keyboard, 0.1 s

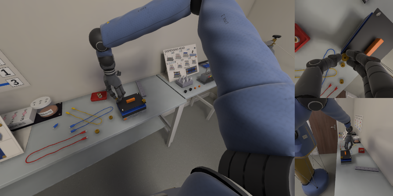R -205 472 537, 1 100 0, 88 -1 -47, 12, tips 0 -17 176, 15 15 177, -15 19 178. Base. Camera 592, 0 66 75, 100 0 0

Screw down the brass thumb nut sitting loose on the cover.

> d1 f1 w1 e10 x12
